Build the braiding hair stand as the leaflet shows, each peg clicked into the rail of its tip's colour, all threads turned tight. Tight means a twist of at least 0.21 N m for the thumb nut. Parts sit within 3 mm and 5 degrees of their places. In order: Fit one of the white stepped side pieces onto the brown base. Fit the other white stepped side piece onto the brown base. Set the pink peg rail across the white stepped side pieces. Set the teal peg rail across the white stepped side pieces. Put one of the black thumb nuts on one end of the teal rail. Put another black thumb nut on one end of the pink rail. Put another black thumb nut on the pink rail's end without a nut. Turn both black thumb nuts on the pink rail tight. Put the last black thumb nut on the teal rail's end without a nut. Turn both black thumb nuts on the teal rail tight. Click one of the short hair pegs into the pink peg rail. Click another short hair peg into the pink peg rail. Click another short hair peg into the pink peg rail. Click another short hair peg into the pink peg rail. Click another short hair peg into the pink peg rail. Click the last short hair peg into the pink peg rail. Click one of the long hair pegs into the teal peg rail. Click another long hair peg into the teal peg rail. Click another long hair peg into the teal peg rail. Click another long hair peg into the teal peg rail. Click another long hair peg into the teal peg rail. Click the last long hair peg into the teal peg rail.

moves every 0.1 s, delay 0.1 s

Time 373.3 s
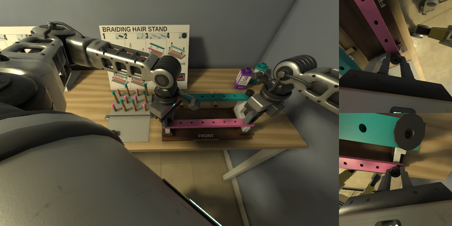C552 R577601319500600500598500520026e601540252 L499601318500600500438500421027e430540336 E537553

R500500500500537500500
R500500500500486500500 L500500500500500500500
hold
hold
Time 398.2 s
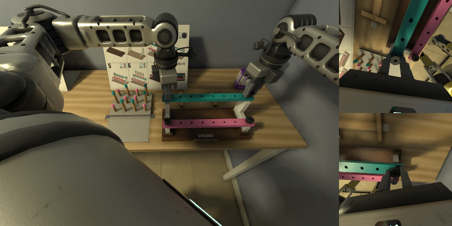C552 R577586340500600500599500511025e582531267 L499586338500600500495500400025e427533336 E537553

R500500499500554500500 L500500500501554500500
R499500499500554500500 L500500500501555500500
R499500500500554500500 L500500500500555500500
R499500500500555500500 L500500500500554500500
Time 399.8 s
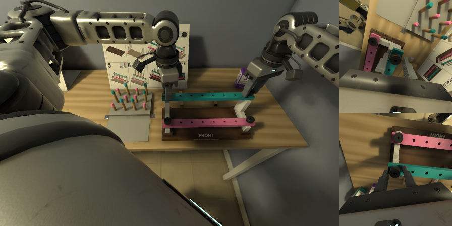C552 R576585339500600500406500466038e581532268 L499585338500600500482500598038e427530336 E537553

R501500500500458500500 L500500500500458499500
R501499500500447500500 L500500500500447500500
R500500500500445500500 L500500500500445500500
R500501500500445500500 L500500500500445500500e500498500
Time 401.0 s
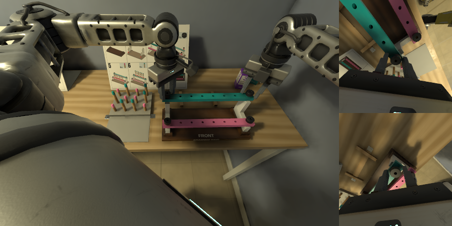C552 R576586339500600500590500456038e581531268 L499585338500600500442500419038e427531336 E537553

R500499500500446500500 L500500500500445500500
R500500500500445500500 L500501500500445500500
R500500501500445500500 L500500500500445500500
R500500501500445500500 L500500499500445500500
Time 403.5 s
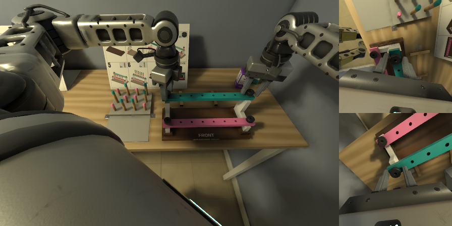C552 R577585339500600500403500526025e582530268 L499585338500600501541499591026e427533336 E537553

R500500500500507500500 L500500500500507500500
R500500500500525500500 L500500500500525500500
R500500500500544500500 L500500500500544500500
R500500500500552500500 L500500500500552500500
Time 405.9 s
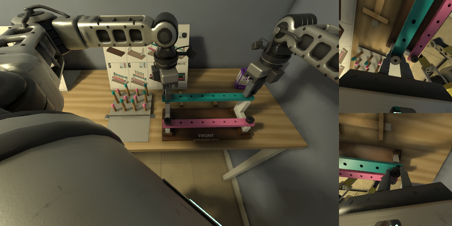C552 R577586340500600500598500521025e582530268 L499586338500600500505500400025e427533336 E537553

R500500500500526500500 L501500500500525500500
R499500500500520500500 L500500500501519500500
R499499500500518500500 L500499500501518500500
R499499500500517500500 L500499500500518500500
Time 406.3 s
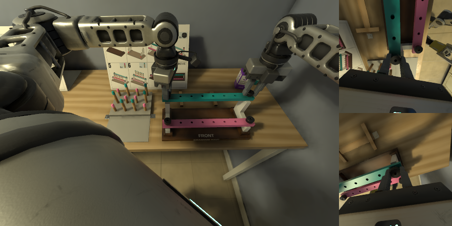C552 R577586340500600500598500482025e582530268 L499586338500600500467500406025e427533336 E537553

R500500500500520500500 L501500500500520500500
R500500500500533500500 L501500500501533500500e501497501
R500499500500546500500 L501499500501546500500
R499499500500553500500 L500499500501553500500
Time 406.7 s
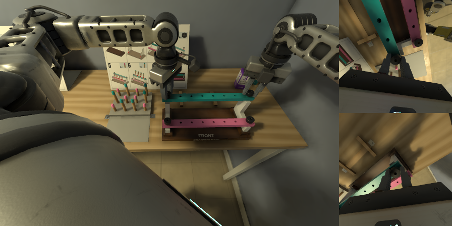C552 R577586340500600500583500444025e582530268 L499586338500600500431500427025e427532336 E537553

R499499500500554500500 L500499500501554500500
R499499500500554500500 L500499500501554500500
R500500500500554500500 L501499500500554500500
R500500500500554500500 L501499500500554500500e501496501
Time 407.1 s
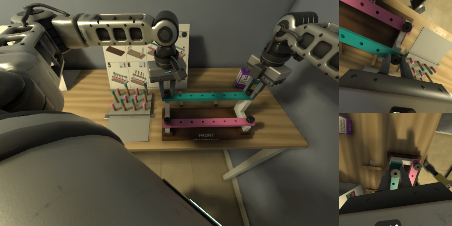C552 R577585339500600500518500402025e581530268 L499585338500600500400500498025e427532336 E537553

R499500500500554500500 L500500500501554499500
R499499500500554500500 L500499500500555499500
R499499500501555500500 L500499500500555500500
R500500500500555500500 L500499500500554500500
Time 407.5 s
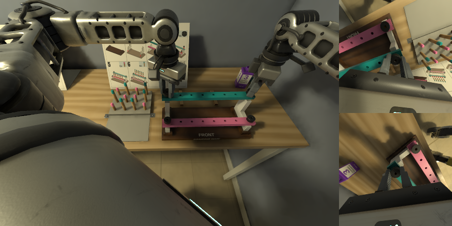C552 R577585339500600500441500419025e582530267 L499585338500600500430500571025e427531336 E537553

R500500500500551500513 L500499500500551500513
R500500500500534500500 L500499500500534500500
R500500500500511500500 L500500500500511499500e498496499
R500500500500482500500e500501499 L500501500500482499500
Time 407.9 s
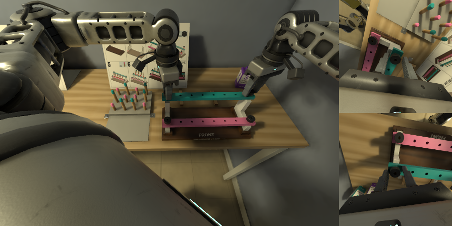C552 R576585340500600500406500467038e581530268 L499585338500600500482499598038e427531336 E537553

R500500500500458500500 L500501500500458500500
R501501500500447500500 L500500500499447500500
R501499500500445500500 L500499500500445500500
R500500500500445500500 L499500500500445500500e500498500
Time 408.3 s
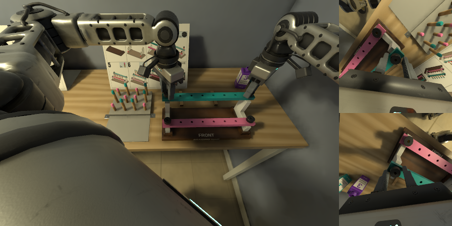C552 R576585340500600500442500419038e581531268 L499585338500600500429500571038e427532336 E537553

R500500500501445500500 L500500500500445500500
R500500500501445500500 L500500500500445500500
R501499500500445499500 L500500499500445500500
R500500500500445499500 L500500500500445500500
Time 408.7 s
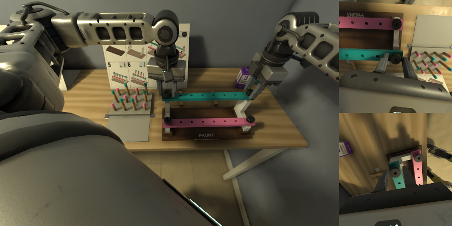C552 R577585339500600500519500402038e582530267 L499585338500600500400500497038e427532336 E537553

R499500500500445500500 L500500500500445500500e499499500
R500500500500445500500 L500500500500445499500
R500500500500445500500 L500500500500445499500
R500501500500445500500 L500501500499445500500
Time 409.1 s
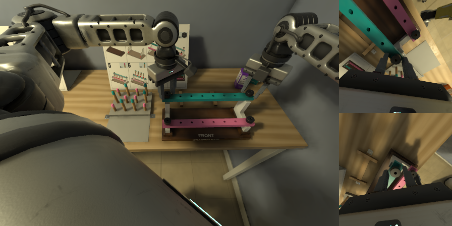C552 R577586340500600500585500447038e582531268 L499586338500600501434501425038e427533336 E537553

R500500500500446500500 L500500500499445500500e502497501
R500499500500446500500 L500500500500446500500
R500499500500445500500 L500499500500446500500
R500499500500445500500 L500499500500445500500
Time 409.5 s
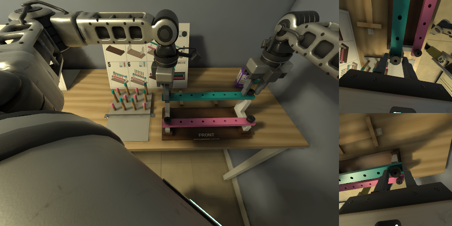C552 R577584339500600500597500525038e582529267 L499584338500600500509500400038e427531336 E537553

R500501500500445500500 L500500500500445500500
R500501500500445500500 L500500500500445500500
R500500500500445500500 L500500500500445500500
R500500500500445500500 L500500500500445499500e499498499
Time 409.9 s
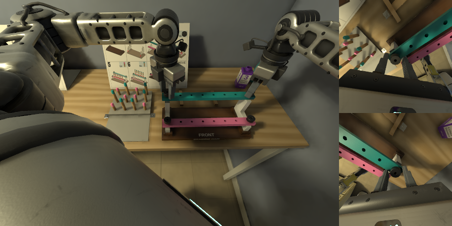C552 R577585339500600500548500588038e582529268 L499584338500600500579500438038e427532336 E537553

R500500500500445500500 L500500500500445499500
R500501500500445500500 L500501500500445500500
R500501500500445500500 L500501500500445500500
R500499500500445500500 L500500500500445500500
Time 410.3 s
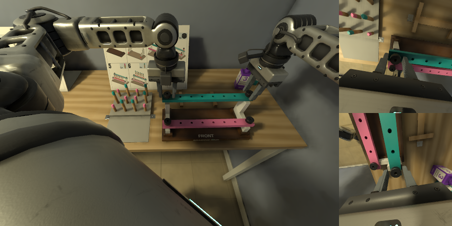C552 R577587339500600500469500595038e582530268 L499587338500600500599500515038e427534336 E537553

R500499500500445500500 L500499500500445499500e499498500
R500500500500445500500 L500500500500445499500
R500500500500449500500 L500500500500449500500
R500499500500468500500 L500500500499468500500
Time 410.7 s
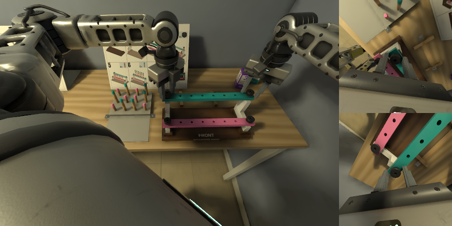C552 R576585340500600500410500543038e582529268 L499585338500600501557499582038e427533336 E537553

hold
L500500500500498500500
R500500500500500500500
hold
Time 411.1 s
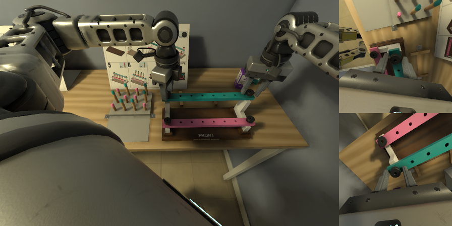C552 R576585339500600500403500525038e581529268 L499585338500600500540500592038e427533336 E537553

R500501500500500500462 L500500500500501500462
R500501500500502500500 L500500500500503500500
R500500500500506500500 L500500500500507500500
R500500500500518500500 L500500500500524500500
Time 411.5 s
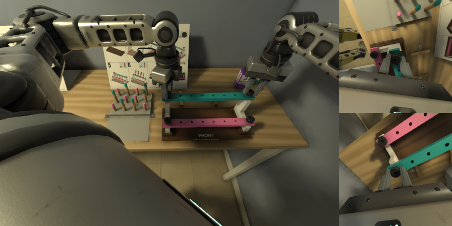C552 R577585340500600500404500527025e581529268 L499585338500600500543500590026e427533336 E537553

R500500500500529500500 L500500500500542500500
R500500500500535500500 L500500500500551500500
R500500500500536500500 L500500500500553500500e499498500
R500500500500536500500 L500500500500553500500
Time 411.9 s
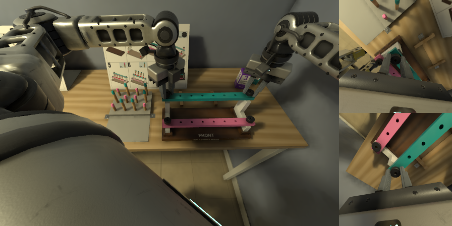C552 R577585339500600500424500565025e582530268 L499585338500600500587500549026e427533336 E537553

R500500500500535500500 L500500500500553500500
R500500500500535500500 L500500500500553500500
R500500500500536500500 L500500500500553500500e499498500
R500500500500536500500 L500500500501553500500
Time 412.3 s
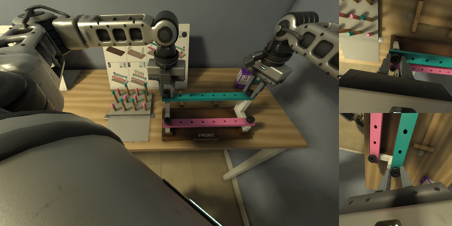C552 R577585340500600500467500594025e582529268 L499585338500600500596500473026e427533336 E537553

R500500500500536500500 L500500500501553500500
R500500500500536500500 L501500500500553500500
R500500500500535500500 L501500500500553500500e502496501
R500500500500535500500 L501500500500553500500
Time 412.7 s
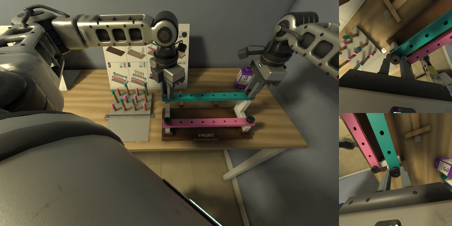C552 R577585340500600500520500598025e582530268 L499585338500600500549500413025e427532336 E537553

R500500500500536500500 L500500500500553500500
R500500500500536500500 L500500500500553500500
R500500500500536500500 L501499500501553501500
R500500499500536500500 L501499500501553500500
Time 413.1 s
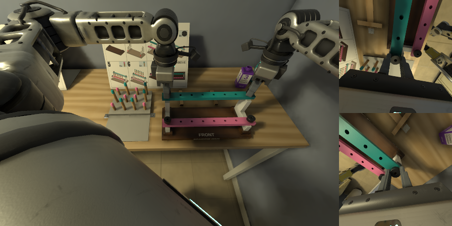C552 R577584340500600500567500575025e582529268 L499584338500600500473500404025e427531336 E537553

R500500500500535500500 L501500500501553500500
R500500500500535500500 L501500500500553500500e499498500
R500500500500536500500 L500500500500554500500
R500500500500536500500 L500499500500555500500
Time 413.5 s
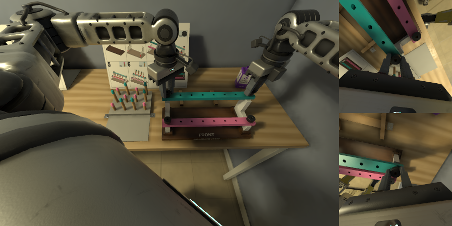C552 R577586340500600500597500524025e582530268 L499586338500600500409500458025e427532336 E537553

R500500500500491500500 L500500500500487500500
hold
L500500500500476500500
hold
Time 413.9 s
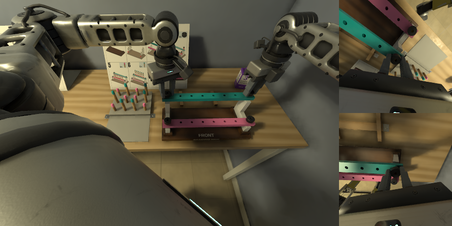C552 R577585340500600500595500532025e581530268 L499586338500600500414500450025e427533336 E537553

hold
R500500500500520500500
R500500500500541500500
R500500500500550500500
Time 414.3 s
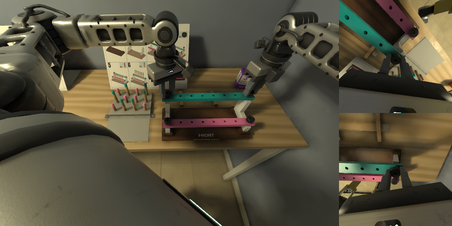C552 R577585340500600500600500503025e581530268 L499586338500600500414500449025e427533336 E537553

R500500500500550500500
R500500500500550500500
R500500500500550500500
R500500500500551500500
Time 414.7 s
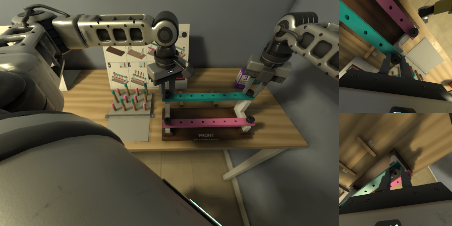C552 R577585340500600500582500443025e581530268 L499586338500600500414500448025e427533336 E537553

R500500500500549500500
R500500500500487500500 L500500500500500500500
hold
hold
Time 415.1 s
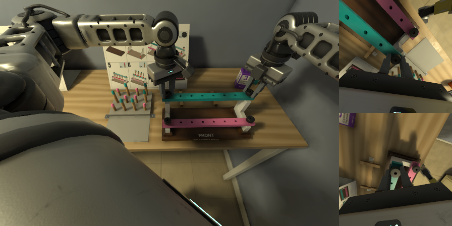C552 R577586340500600500568500426025e581530268 L499586338500600500414500448025e427533336 E537553

hold
hold
R500500500500509500500 L500500500500510500500
R500500500500520500500 L500500500500520500500
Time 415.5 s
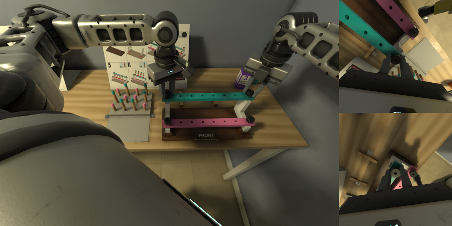C552 R577585340500600500570500429025e581530268 L499586338500600500414500449025e427533336 E537553

R500500500500526500500 L500500499500526500500
R500500500500525500500 L500500499500526500500
R500500500500516500500 L500500499500517500500
R500500500500507500500 L500500499500508500500
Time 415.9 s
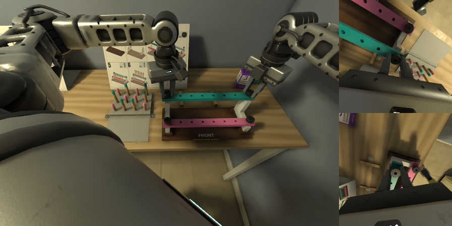C552 R577585340500600500545500411025e581530268 L499586338500600500402500478025e427533336 E537553

hold
R500500500500503500500
hold
hold
R500500500500502500517 L500500500500502500517
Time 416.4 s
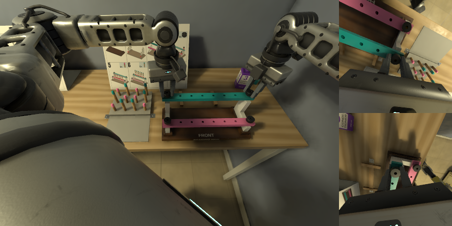C552 R577585339500600500543500410025e581530268 L499586338500600500402500480025e427533336 E537553

hold
hold
hold
L500500499500502500500
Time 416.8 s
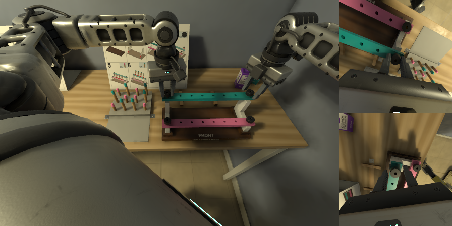C552 R577586340500600500542500409042e581530268 L499586338500600500402500481025e427533336 E537553

hold
hold
L500500501
hold
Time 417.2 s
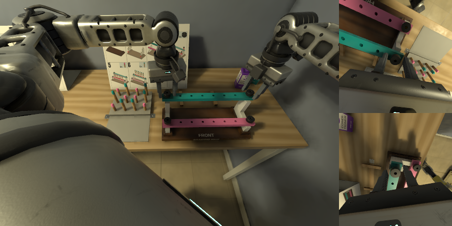C552 R577586340500600500542500409042e581530268 L499586338500600500402500482042e427533336 E537553

hold
hold
R500491499 L499489500500497500500
R500484495 L497480501500491500485
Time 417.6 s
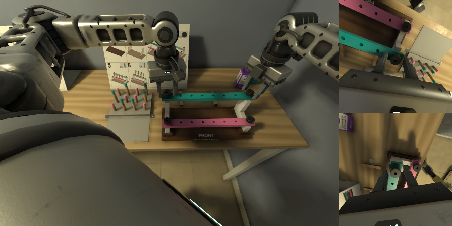C552 R577584339500600500542500409042e582529267 L499584338500600500402500481042e427532336 E537553

R502484482 L492483502500477500500
R504489468 L488492503500461500500
R505491457 L485499504500450500500
R505491450 L483504505500445500500
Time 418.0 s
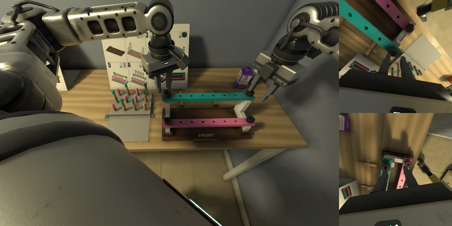C552 R578579327500600500542500409042e596527258 L494579339500600500424500435027e422531334 E537553

R505491448 L482507506500442500500e485497491
R505491448 L482508506500441500500e484496490
R505491447 L483508505500442500500
R505490447 L482508505499442500500
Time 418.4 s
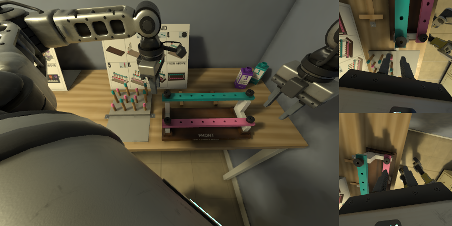C552 R580575305500600500542500409042e611525240 L487583342500600500500500400027e416530329 E537553

R505490448 L482509505500442500500
R505491448 L482511505500441500500
R506491448 L483514505500442500500
R506491448 L483518506500442500500
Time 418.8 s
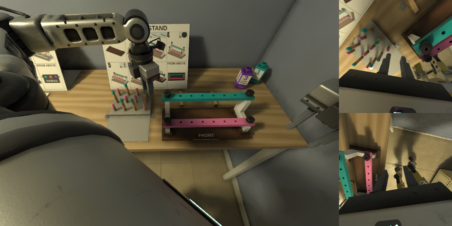C552 R583570280500600500542500409042e619524221 L478589344500600500583500444027e409530325 E537553

R505491448 L484527505500445500500
R505491451 L485533504500452500500
R504493462 L490533503500468500500
R502496474 L495528502500485500500
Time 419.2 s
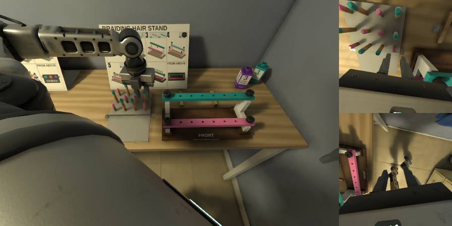C552 R584567263500600500542500409042e622524202 L473600346500600500600500498027e407531322 E537553

R501499487 L499517500
R501500496 L500505500500499500500
L500500500
hold
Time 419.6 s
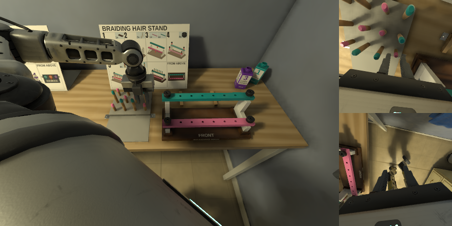C552 R585567259500600500542500409042e622524199 L473605346500600500600500503027e407532322 E537553

hold
L501510500
L501520501
L501523501
L500519500
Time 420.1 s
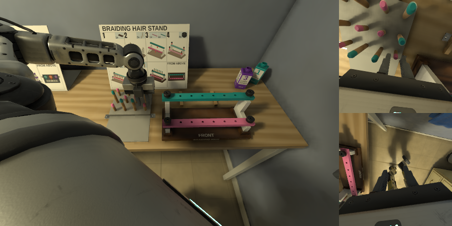C552 R585567259500600500542500409042e622524199 L473610346500600500600500502027e408534323 E537553

L500511500
L500504500500500500473
L500500500
hold
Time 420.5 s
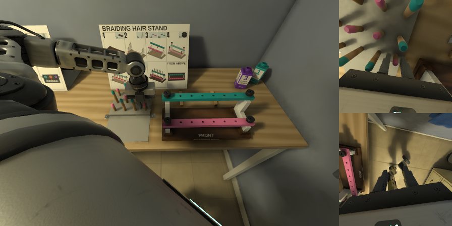C552 R585567259500600500542500409042e622524199 L473614346500600500600500502012e409535324 E537553

hold
hold
hold
L500486500
L501471500
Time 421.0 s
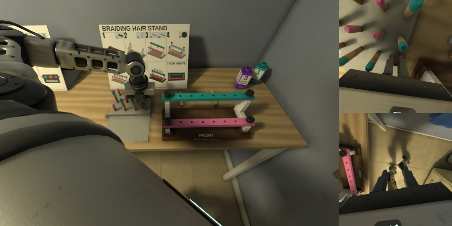C552 R585567259500600500542500409042e622524199 L473612346500600500600500502012e409534323 E537553

L503457499
L505450498
L511447497
Re499500500 L517448495e509492509
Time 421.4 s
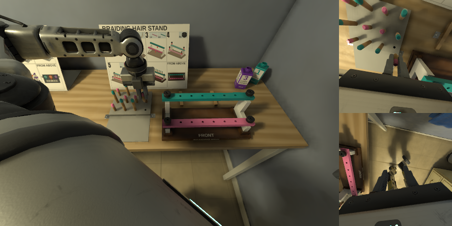C552 R585567259500600500542500409042e622524199 L476591345500600500600500502012e407531323 E537553

L526453492
L534460490
L542471488
L548480486e545497528
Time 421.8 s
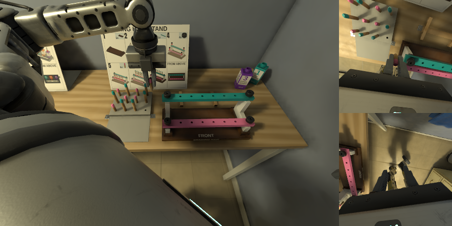C552 R585567259500600500542500409042e622524199 L489575341500600500600500502012e419530332 E537553

L552491485
L553499484
L553507484
L552512484
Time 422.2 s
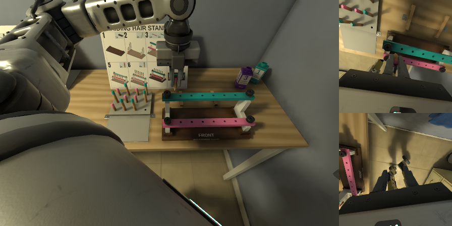C552 R585567259500600500542500409042e622524199 L512572334499600500600501502012e442529341 E537553

L551514485
L551515485500501499500e551504503
L551516485
L551516485
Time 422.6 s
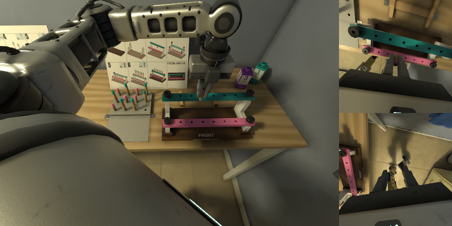C552 R585567259500600500542500409042e622524199 L534579328499600500600501502012e464532343 E537553

L551516485
L550516485
L548516486
L544516487
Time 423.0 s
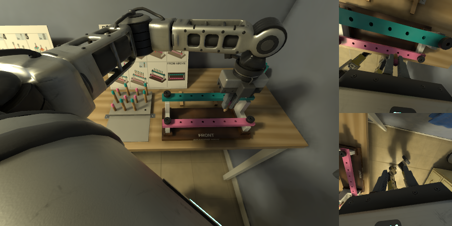C552 R585567259500600500542500409042e622524199 L556586321499600500600501502012e486535337 E537553

L530518492
L515520496e512506493
L504515500
L501508500
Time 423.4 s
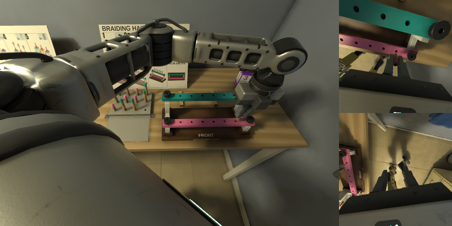C552 R585567259500600500542500409042e622524199 L564593319500600500600500502012e494538333 E537553

hold
hold
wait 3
L500501501
L500503503
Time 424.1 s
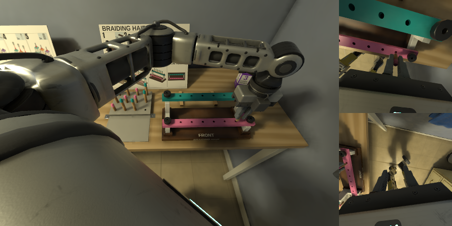C552 R585567259500600500542500409042e622524199 L564594319500600500600500502012e494538333 E537553

L500505503
L500506501501500501500
L500506500
L500505500500500500500
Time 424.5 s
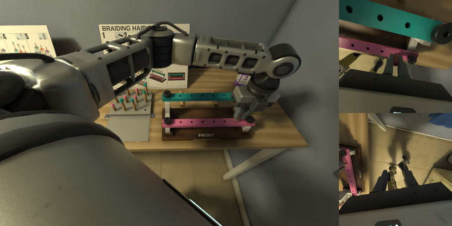C552 R585567259500600500542500409042e622524199 L564596319499600501600500501012e494539333 E537553

L499506500
L499507500
L500509500
L500510500
